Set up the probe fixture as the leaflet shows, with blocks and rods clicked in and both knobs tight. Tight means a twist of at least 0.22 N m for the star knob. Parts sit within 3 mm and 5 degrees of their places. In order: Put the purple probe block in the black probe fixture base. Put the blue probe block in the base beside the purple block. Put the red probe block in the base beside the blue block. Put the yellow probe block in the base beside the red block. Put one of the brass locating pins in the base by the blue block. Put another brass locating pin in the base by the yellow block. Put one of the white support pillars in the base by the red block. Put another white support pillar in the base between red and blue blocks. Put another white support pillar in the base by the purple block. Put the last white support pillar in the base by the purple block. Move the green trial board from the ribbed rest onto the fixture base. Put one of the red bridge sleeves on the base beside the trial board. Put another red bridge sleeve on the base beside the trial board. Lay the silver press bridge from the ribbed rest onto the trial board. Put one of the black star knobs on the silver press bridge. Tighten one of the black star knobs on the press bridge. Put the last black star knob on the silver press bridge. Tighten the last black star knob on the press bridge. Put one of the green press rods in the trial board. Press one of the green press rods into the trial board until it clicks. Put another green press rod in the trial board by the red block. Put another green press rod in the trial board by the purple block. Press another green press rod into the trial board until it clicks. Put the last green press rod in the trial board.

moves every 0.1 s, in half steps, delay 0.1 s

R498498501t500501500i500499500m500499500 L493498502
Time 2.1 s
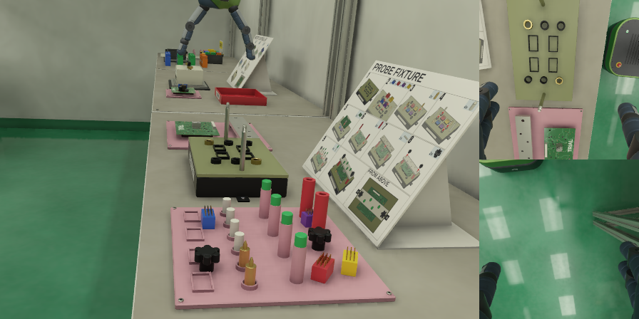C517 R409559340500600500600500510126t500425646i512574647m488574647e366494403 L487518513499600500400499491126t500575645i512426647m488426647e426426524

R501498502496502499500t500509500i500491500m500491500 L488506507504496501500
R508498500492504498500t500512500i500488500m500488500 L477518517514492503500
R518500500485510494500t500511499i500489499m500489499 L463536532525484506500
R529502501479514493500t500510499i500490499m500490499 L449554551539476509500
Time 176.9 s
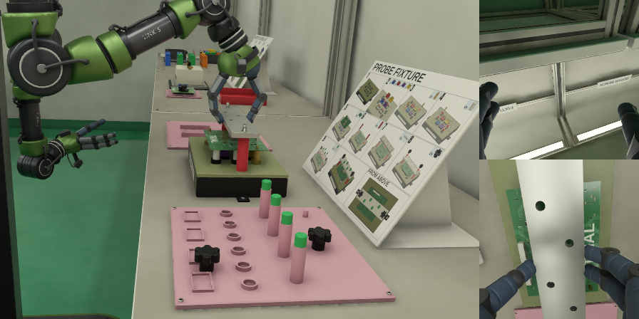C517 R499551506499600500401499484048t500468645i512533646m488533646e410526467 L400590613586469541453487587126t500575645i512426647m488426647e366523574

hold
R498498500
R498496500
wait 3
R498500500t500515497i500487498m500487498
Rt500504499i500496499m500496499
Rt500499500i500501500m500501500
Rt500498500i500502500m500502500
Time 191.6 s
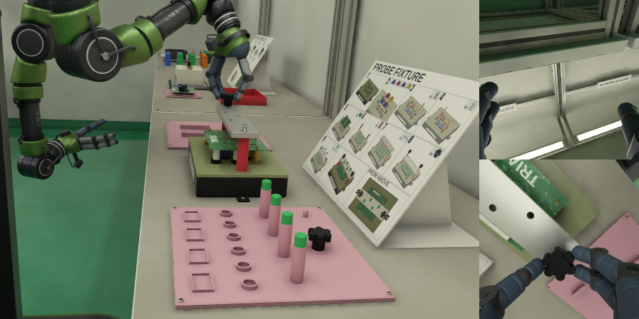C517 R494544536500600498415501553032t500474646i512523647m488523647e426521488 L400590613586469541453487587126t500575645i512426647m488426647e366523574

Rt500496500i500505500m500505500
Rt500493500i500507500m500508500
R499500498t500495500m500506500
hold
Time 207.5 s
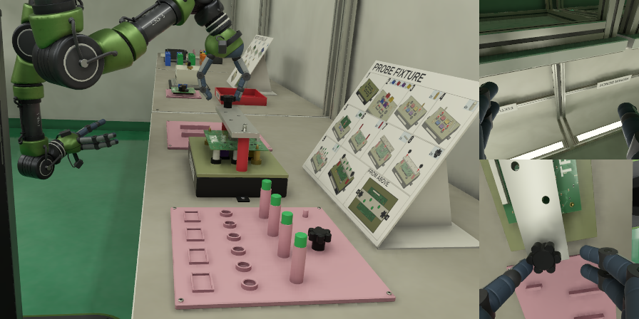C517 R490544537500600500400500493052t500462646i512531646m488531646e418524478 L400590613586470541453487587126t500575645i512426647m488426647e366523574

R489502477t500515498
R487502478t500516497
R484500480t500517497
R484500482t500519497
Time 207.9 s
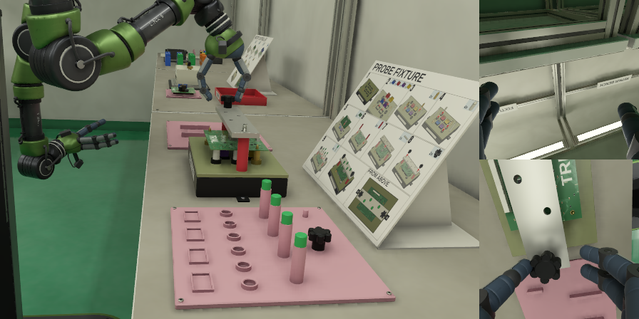C517 R490544534501600500400501494052t500462646i512531646m488531646e417525477 L401590613586470541453486587126t500575645i512426647m488426647e366523574

R481500483t500520496
R481502485t500521496
R479500487
R478500489t500521495
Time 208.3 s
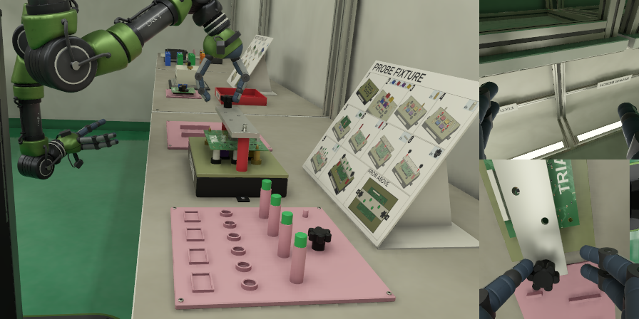C517 R489544531500600500400500494050t500464646i512531646m488531646e416525475 L401590613586470541453486587126t500575645i512426647m488426647e366523574

R477500492t500521495
R476500496
R476500498
R481498504t500508498
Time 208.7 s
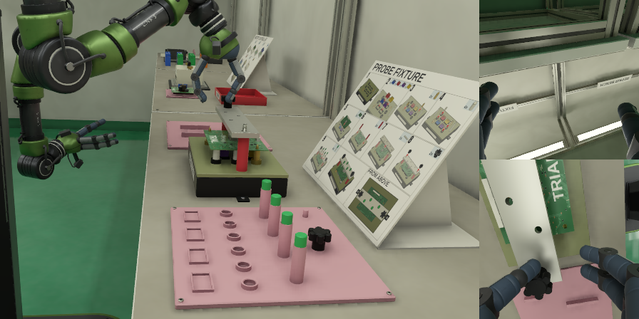C517 R486545530500600500400500494033t500480643i512531646m488531646e414526473 L400590612586469541453486587126t500575645i512426647m488426647e366523574

R487500503t500490503
R488500505t500485504
R490500506t500487503
R491500510t500490501
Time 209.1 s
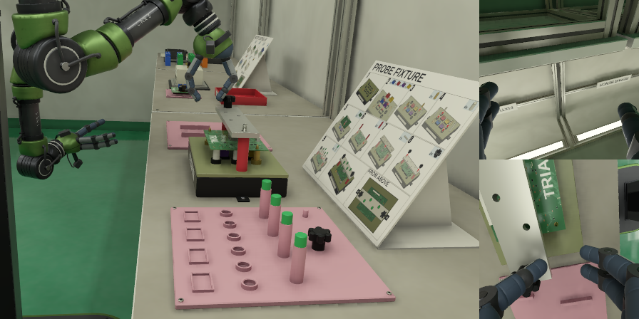C517 R483544531500600499400500494039t500475644i512531646m488531646e413526473 L400590613586469541453487587126t500575645i512426647m488426647e366523574

R492500515t500491501
R494500517t500491501
R497500522t500491501
R500500527
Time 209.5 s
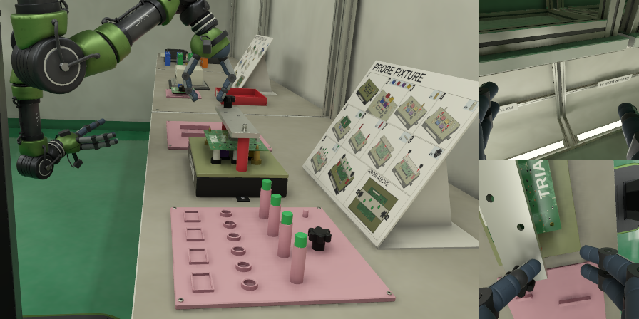C517 R482544531500600499400500495043t500470645i512531646m488531646e413526473 L400590612586469541453486587126t500575645i512426647m488426647e366523574

R501500502500498500500t500492501
R504500501t500492502
Rt500492502
hold
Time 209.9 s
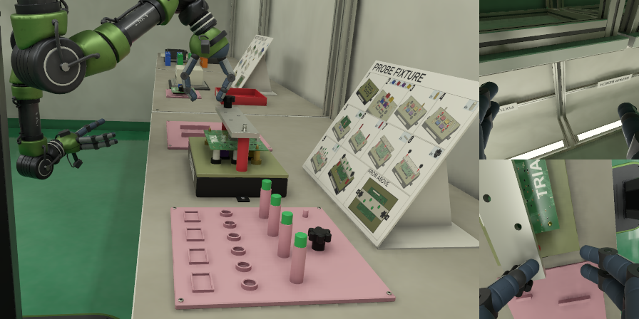C517 R482544531500600499400500495044t500470645i512531646m488531646e413526473 L400590613586469541453487587126t500575645i512426647m488426647e366523574

Rt500491501
Rt500491501
R505502503502496500500
R501502502t500490501
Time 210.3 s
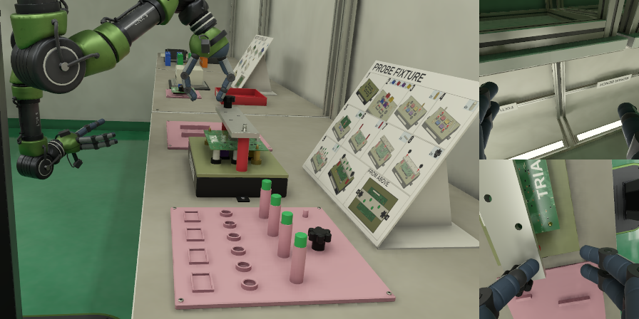C517 R482544531500600499400500495044t500469646i512531646m488531646e413526473 L400590612586469541453486587126t500575645i512426647m488426647e366523574

R505504497504498499500
R525504492
R548504489
R564502501
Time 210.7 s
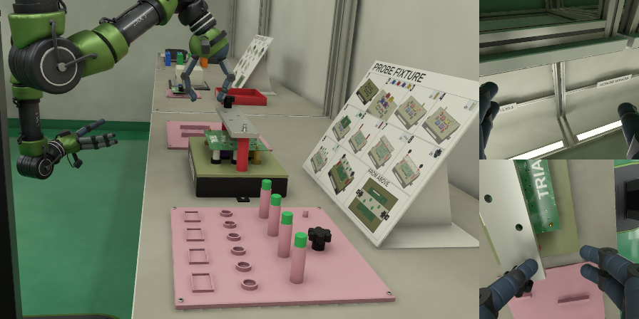C517 R483545530500600501400500494046t500468646i512531646m488531646e413526472 L400590612586469541453487587126t500575645i512426647m488426647e366523574

R567500520
R554500540
R536498548t500505499
R516498537t500507499
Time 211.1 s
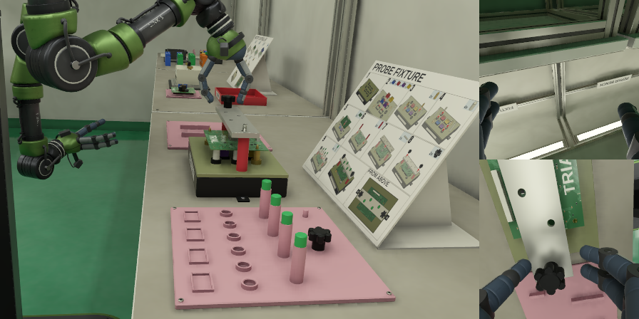C517 R494545534500600501400500494054t500460646i512531646m488531646e420524478 L400590613586470541453487587126t500575645i512426647m488426647e366523574

Rt500507499
R499498504
hold
hold
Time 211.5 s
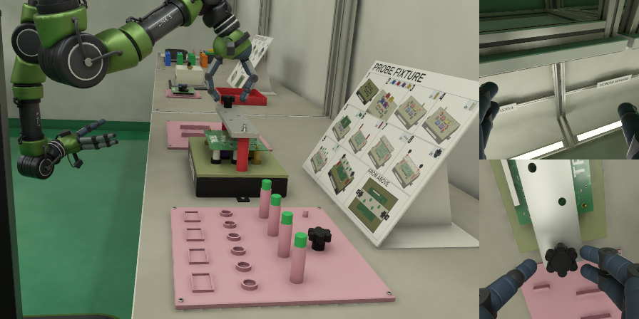C517 R495545537500600501400500494046t500467645i512531646m488531646e421524480 L400590613586469541453487587126t500575645i512426647m488426647e366523574

hold
R497498495t500509500i500492500m500491500
R494498490498500501500t500512500i500489500m500488500
Rt500512500i500489500m500488500
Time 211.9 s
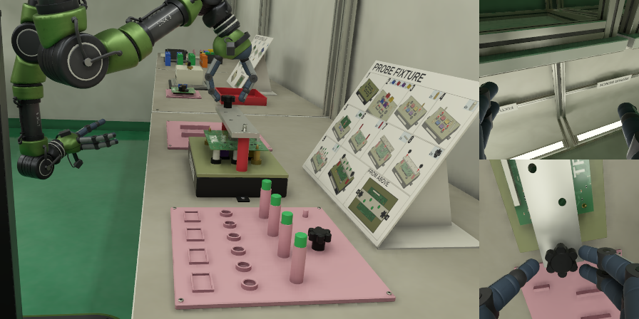C517 R495545537500600501400500494033t500474645i512526646m488524646e421524480 L400590613586469541453487587126t500575645i512426647m488426647e366523574

R498498493498502500500t500501500i500499500m500500499
R499498496500514500500t500507497i500497498m500497498
R499500498500528500500t500515493i500490496m500491496
R499498498500538500500t500521491i500485495m500484495
